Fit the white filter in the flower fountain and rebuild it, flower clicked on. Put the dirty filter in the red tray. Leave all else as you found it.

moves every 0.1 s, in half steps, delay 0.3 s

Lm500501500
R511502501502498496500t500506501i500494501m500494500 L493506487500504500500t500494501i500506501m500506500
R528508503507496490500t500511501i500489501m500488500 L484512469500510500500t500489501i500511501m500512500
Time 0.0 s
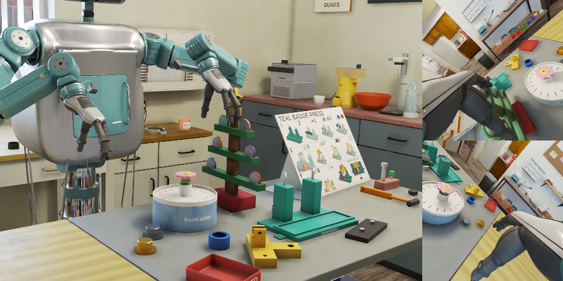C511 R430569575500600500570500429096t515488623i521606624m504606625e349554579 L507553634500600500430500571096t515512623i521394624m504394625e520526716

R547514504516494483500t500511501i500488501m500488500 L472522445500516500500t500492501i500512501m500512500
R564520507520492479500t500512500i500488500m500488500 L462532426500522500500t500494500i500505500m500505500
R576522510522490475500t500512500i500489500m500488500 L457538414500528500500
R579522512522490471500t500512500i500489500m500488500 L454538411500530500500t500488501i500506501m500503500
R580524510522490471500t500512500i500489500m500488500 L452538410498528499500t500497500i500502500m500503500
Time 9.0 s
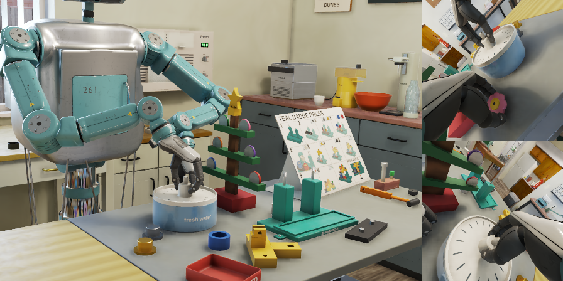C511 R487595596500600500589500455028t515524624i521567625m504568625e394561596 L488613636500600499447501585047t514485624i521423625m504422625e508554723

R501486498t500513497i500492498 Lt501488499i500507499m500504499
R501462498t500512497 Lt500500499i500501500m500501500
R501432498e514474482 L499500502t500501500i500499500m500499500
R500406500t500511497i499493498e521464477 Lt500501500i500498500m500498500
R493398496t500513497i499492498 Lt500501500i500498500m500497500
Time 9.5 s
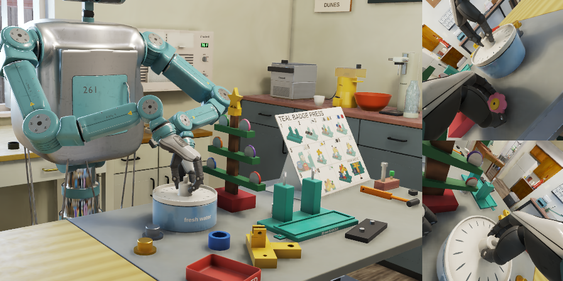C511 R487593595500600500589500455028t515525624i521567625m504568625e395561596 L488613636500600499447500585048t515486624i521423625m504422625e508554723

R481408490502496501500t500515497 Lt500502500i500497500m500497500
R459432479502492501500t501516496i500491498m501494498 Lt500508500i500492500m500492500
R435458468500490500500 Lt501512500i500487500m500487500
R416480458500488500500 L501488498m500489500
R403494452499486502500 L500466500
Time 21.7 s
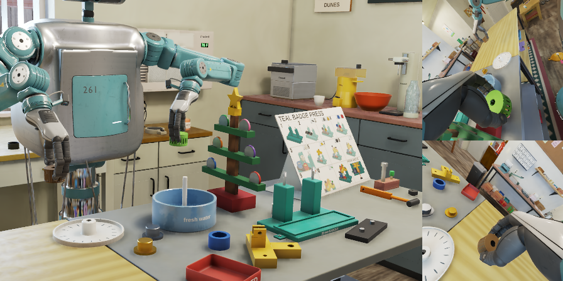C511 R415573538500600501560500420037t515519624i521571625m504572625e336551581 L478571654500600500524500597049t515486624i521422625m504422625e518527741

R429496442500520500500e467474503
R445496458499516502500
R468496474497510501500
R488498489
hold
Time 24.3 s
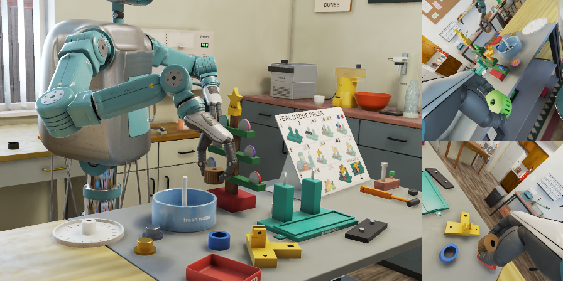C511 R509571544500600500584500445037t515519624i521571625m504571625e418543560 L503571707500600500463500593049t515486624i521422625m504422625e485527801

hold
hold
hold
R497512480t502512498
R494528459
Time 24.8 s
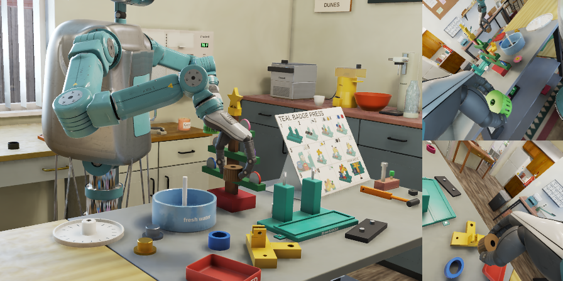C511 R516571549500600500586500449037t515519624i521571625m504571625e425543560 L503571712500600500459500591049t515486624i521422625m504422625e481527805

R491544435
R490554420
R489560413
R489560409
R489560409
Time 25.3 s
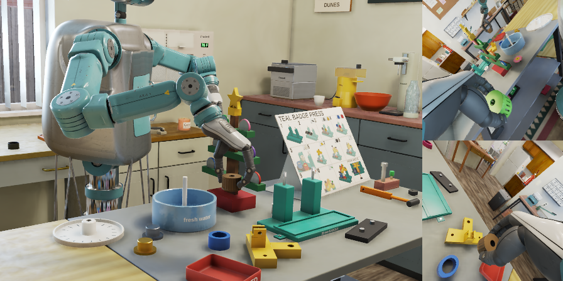C511 R515576541500600500586500449037t516519624i521571625m504571625e423543560 L503571712500600500459500591049t515486624i521422625m504422625e481527805

R488562410
R490568420
R491572435
R495574461
R498570486
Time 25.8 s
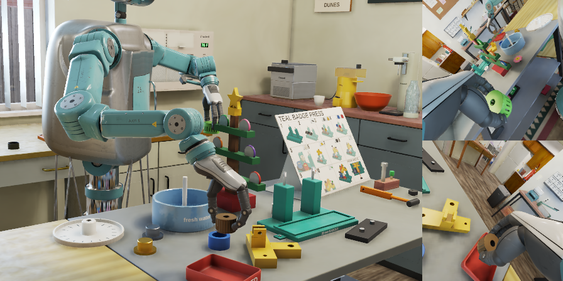C511 R512593518500600500586500449037t516519624i521571625m504571625e427545562 L503571712500600500459500591049t515486624i521422625m504422625e481527805

R501556498t499512498
R502538501
R502518501
hold
hold
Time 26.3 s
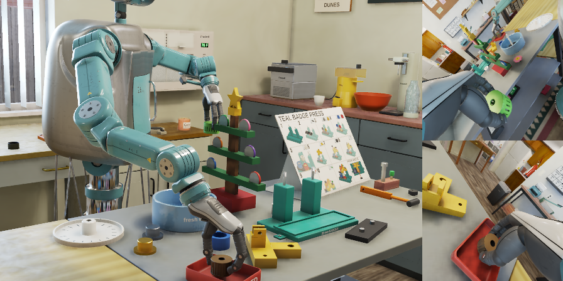C511 R511611508500600500586500449037t516519624i521571625m504571625e437549566 L503571712500600500459500591049t515486624i521422625m504422625e481527805

Rt500509499i500494499m500496499
R501498498t500503500i500498500m500499500
Rt500499500i500501500m500501500
Rt500499500
R500500500t500499500i500502500m500502500
R500496500t500498500i500503500m500503500
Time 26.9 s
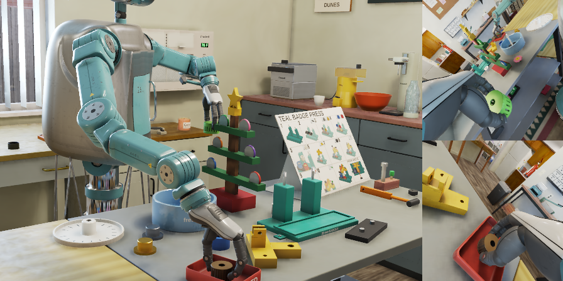C511 R511613508500600500586500449038t515518625i521571625m504572626e438549566 L503571712500600500459500591049t515486624i521422625m504422625e481527805

R500476500t500495500i500507500m500507500
R501454503t500490500i500512500m500512500
R505440516500494500500t500493500
R511434535499486502500i500507500
R517444558499474502500
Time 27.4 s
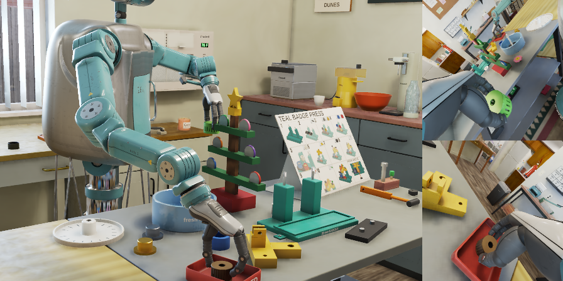C511 R511609508500600500586500449048t515514625i521576625m504577626e437549566 L503571712500600500459500591049t515486624i521422625m504422625e481527805

R524458576499466502500
R528466585501462503500
R529466587500462504500
R529466587499462502500
R529466587499462502500
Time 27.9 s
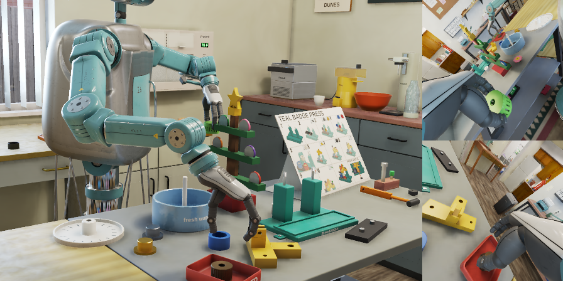C511 R516595522499600498595500468062t515508625i521585625m504585626e430546563 L503571712500600500459500591049t515486624i521422625m504422625e481527805

R527466586499462502500
R527466586499462502500
R527466586500462504500
R530466586500462504500
R530466586499464502500
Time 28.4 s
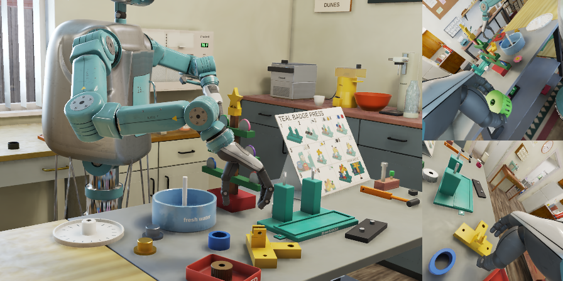C511 R523586545498600496600502502062t515508625i521585625m504585626e431545562 L503571712500600500459500591049t515486624i521422625m504422625e481527805

R529466587499464502500
R528466585499462502500
R528470585499462502500
R530476586499462502500
R531482584498462504500
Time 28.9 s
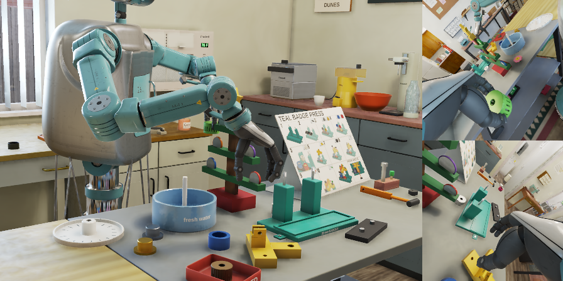C511 R531577568497600493593505536062t515508625i521585625m504585626e441545565 L503571712500600500459500591049t515486624i521422625m504422625e481527805

R533488583498464504500
R536494582499464502500
R538502583499462502500
R539508581499462502500
R539510581499464502500
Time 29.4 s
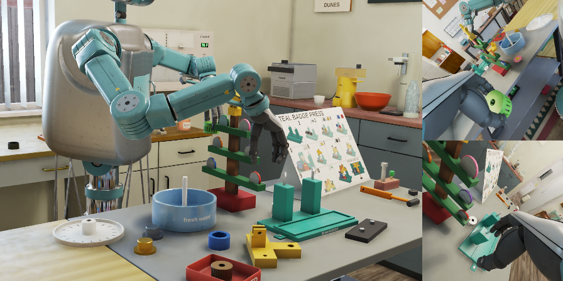C511 R539572590497600490575508565062t515508625i521585625m504585626e456545572 L503571712500600500459500591049t515486624i521422625m504422625e481527805

R538514579499464502500
R532526569499468502500
R527542557499474502500
R518564539499482502500
R510584523500490500500
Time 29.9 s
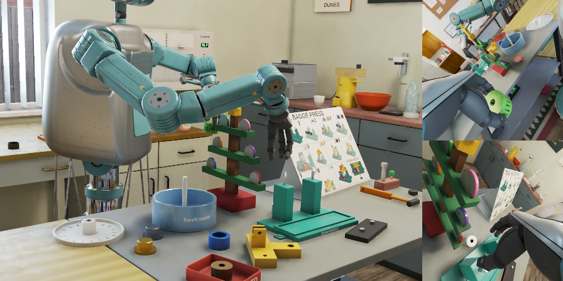C511 R549575611499599489549510587062t515508625i521585625m504585626e472543585 L503571712500600500459500591049t515486624i521422625m504422625e481527805

R504596509
R501596503
R500576500
R500554500
R500528500
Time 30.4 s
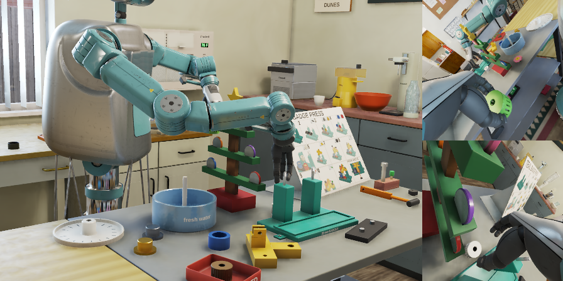C511 R553595619499599488538511592062t515508625i521585625m504585626e477546595 L503571712500600500459500591049t515486624i521422625m504422625e481527805

hold
R500500500
hold
hold
hold
R498520499t500505500i500495500m500495500
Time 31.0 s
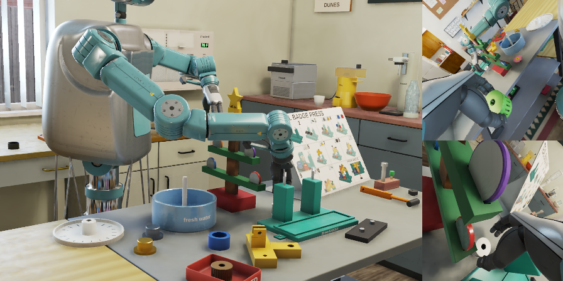C511 R553605619499599488539511592062t515508625i521585625m504585626e477549598 L503571712500600500459500591049t515486624i521422625m504422625e481527805

R498540499
R496546498i500495500m500495500
R499536497t500504500i500495500m500494500
R498522499i500495500m500495500
Rt500504500i500495500m500494500
Rt500504500i500495500m500494500
Rt500504500i500495500m500494500
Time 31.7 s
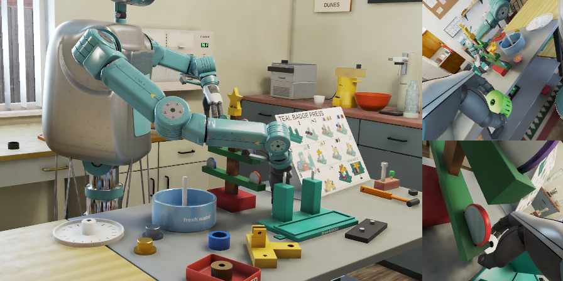C511 R552613618499599488539511592051t515513625i521580625m504580626e477550601 L503571712500600500459500591049t515486624i521422625m504422625e481527805

Rt500505500i500495500m500494500
Rt500500499i500495500m500499500
Rt500502499i500499499m500498499
Rt500507499i500497499m500497499
Rt500513499i500495499m500496499
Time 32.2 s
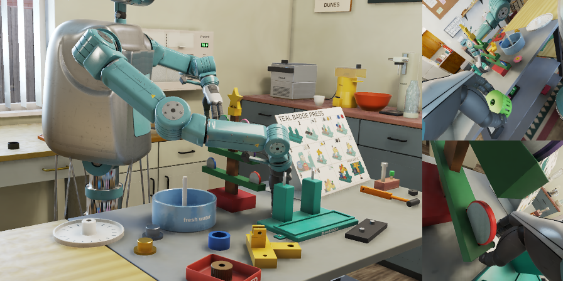C511 R552614618499599488539511592040t515517625i521572626m504572626e477551601 L503571712500600500459500591049t515486624i521422625m504422625e481527805

Rt501515498i500493499m500495499
Rt501513498m500495498
Rt501513498i499492498m500494498
Rt500511498i499493498
R500490500t500509499i499494499m500495499
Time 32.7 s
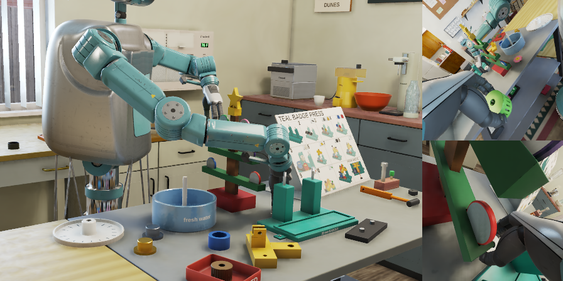C511 R552614618499599488539511592038t515518625i521571625m504572626e477551601 L503571712500600500459500591049t515486624i521422625m504422625e481527805

R500470500
R501450498
R501436498
R500422500
R500404500
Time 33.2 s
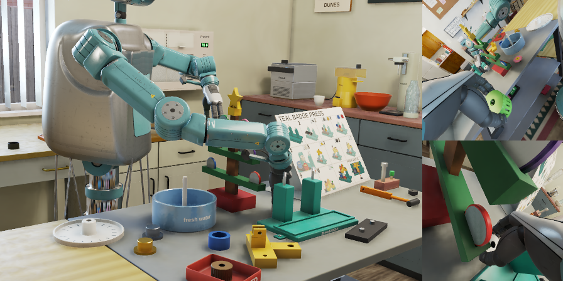C511 R552611619499599488539511592038t515518625i521571625m504571626e477551600 L503571712500600500459500591049t515486624i521422625m504422625e481527805

R500396500
R500398500
R500414500t500511498i500494499
R500436500
R500462500
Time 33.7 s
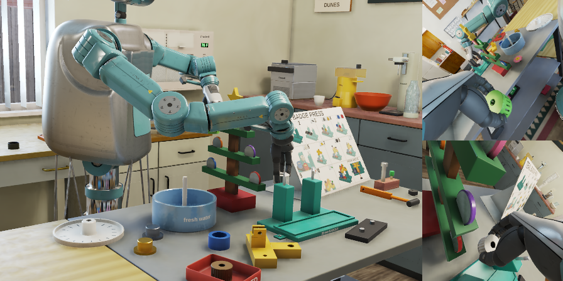C511 R552589618500599488539511592038t515518625i521571625m504571626e477546594 L503571712500600500459500591049t515486624i521422625m504422625e481527805

R500482500t500510499i500495499
R500496500
hold
hold
B500500499
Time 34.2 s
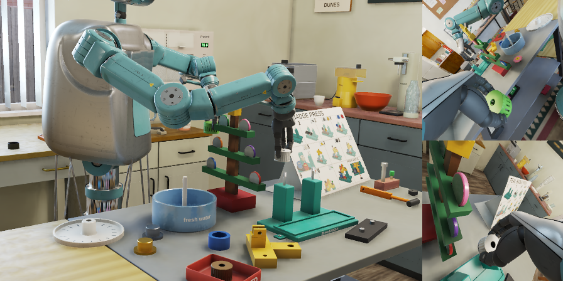C511 R552574618499599488539511592038t515518624i521571625m504571626e479541592 L503571712500600500459500591049t515486624i521422625m504422625e481527805

B497498491
B493495477
B488491462
B483489449
B480487439
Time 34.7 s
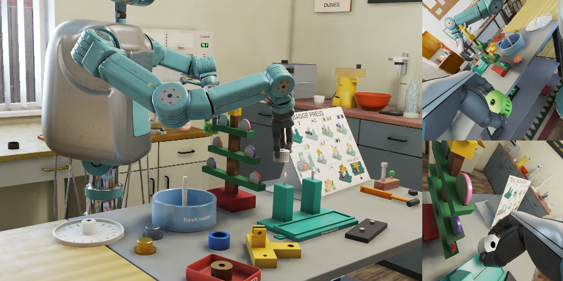C511 R550574616499599488540511591038t515518625i521571625m504571626e477541591 L503571710500600500461500592049t515486624i521422625m504422625e482527804

B479486434
B479486433
B479487436
B482488444
B486490455
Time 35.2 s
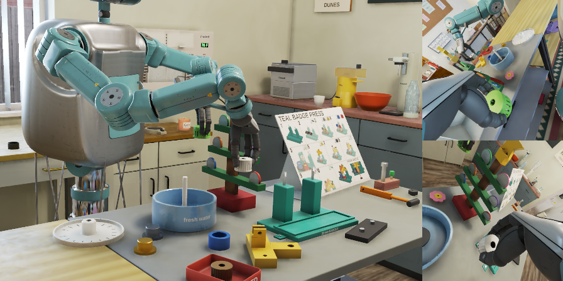C511 R519574583497599489559511580038t515518625i521571625m504571626e446541576 L494571685500600500482500598049t515486624i521422625m504422625e493527784

R502500501499498502500 B490493468
B495497484
hold
hold
hold
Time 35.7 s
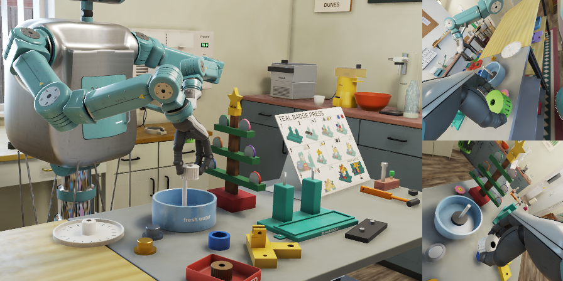C511 R490574561495599489572511569038t515518625i521571625m504571626e413541568 L482571667500600501499499600049t515486624i521422625m504422625e500527762

hold
hold
hold
R500500504
R499504524500508500500
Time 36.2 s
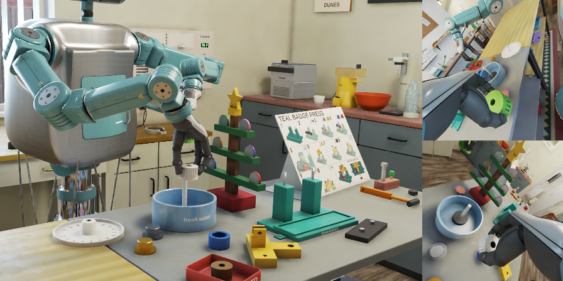C511 R490574562494599489572512569038t515518625i521571625m504571626e413541568 L483571667500600500499500600049t515486624i521422625m504422625e500527762

R496506550500516500500
R492510579500524500500
R491514599503530499500t501511498i500494499
R492516606503532499500t501512498i500493499m501495498
R492514602503530499500t501514497i499492498m501494498
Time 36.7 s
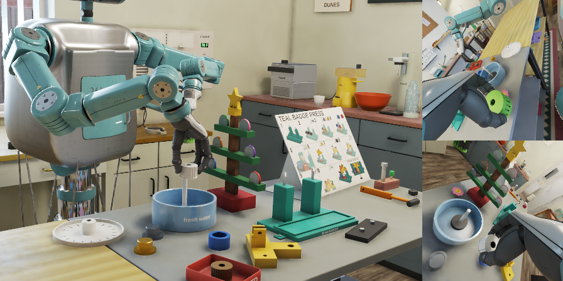C511 R490575569493599489577512563038t515518625i521571625m504571626e411544569 L483571667500600500499500600049t515486624i521422625m504422625e500527761

R494510580503524499500t501513498
R495506556502516501500
R497504528502508501500
hold
R500502500t501510499i500495499m500496499
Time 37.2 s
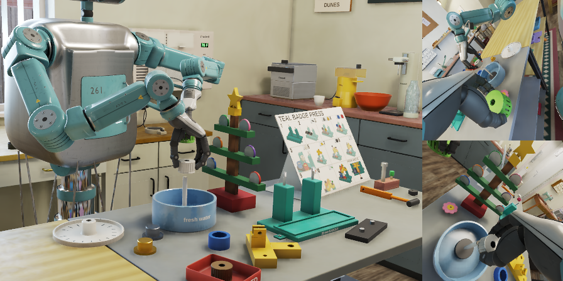C511 R488578594492599493590510542038t515518624i521571625m504571626e406555574 L483571667500600500499500600049t515486624i521422625m504422625e500527761

hold
hold
hold
R497508501498500499500
R496516503
R497518501
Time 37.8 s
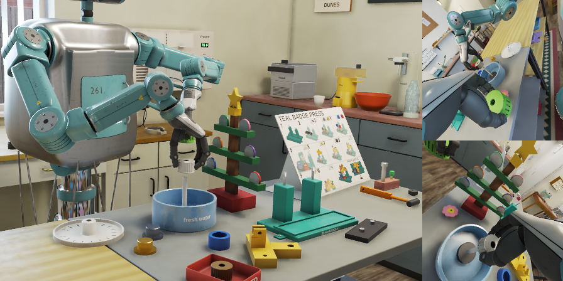C511 R487579596492599494591510540038t515518625i521571625m504571626e406557576 L483571667500600500499500600049t515486624i521422625m504422625e500527761

R498514499
R500512500
R500512500
hold
hold
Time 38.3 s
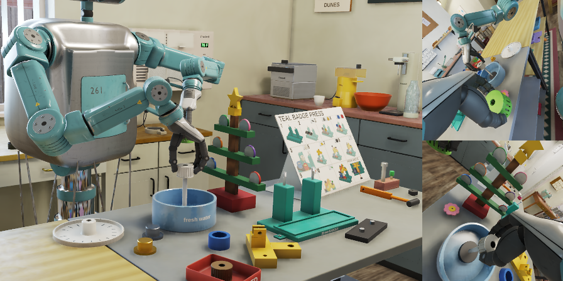C511 R487582596492599493591510540038t515518625i521571625m504571626e405558576 L483571667500600500499500600049t515486624i521422625m504422625e500527761

R500500500
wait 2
R500524500
R500548500
R500562500
R500564500498500499500
R500566500
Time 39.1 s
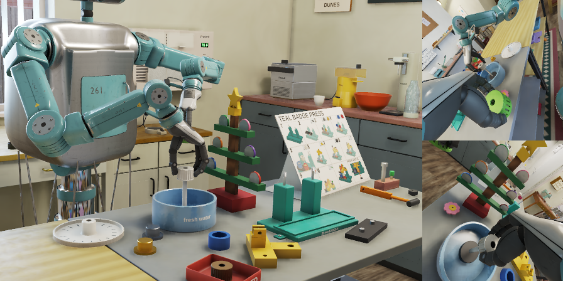C511 R487585596492599493591510540038t515518625i521571625m504571626e404559577 L483571667500600500499500600049t515486624i521422625m504422625e500527761

R500564500
R500548500
R499534502
R500516500
hold
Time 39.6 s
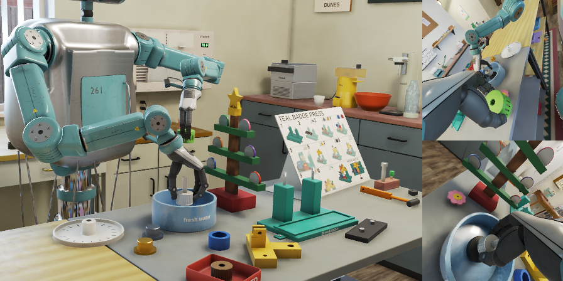C511 R487602596492599492591511540038t515518625i521571625m504571626e400564580 L483571667500600500499500600049t515486624i521422625m504422625e500527761

hold
Rt501508499i500496499m500497499
R500498500t500503500i500499500m500499500
Rt500499500i500501500m500501500
Rt500499500i500501500m500501500
Rt500498500i500502500m500502500
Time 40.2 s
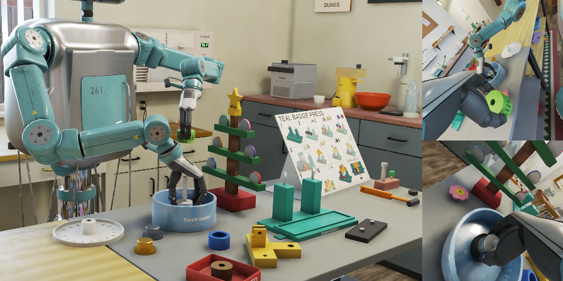C511 R487607596492599492591510540038t515518625i521571625m504571626e399565581 L483571667500600500499500600049t515486624i521422625m504422625e500527761

R500496500t500498500i500502500m500503500 L500500496
R500476500t500495500i500506500m500507500 L500502478500498500500
R500450500t500494500i500509500m500510500 L503504456500496500500
R500422500t500496500i500508500 L504504432500494500500
R500400500m500504499 L504506414500492500500
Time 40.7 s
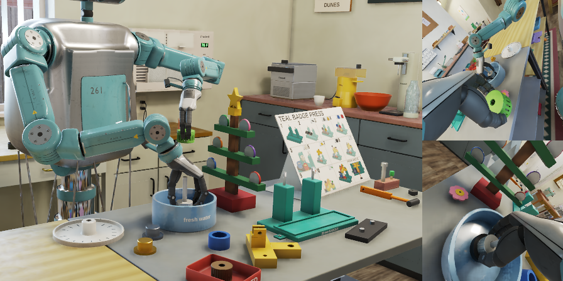C511 R487606596492599492591510540044t515515625i521574625m504574626e399565581 L483571666500600500499500600049t515486624i521422625m504422625e500528761

R499390497 L505508403498490499500
R497394494 L505508399498490499500
R486410479 L504508398500492500500
R474432464503500499500 L505508396498492499500t501483497i499510499m501506499
R457460439 L506508397498490499500
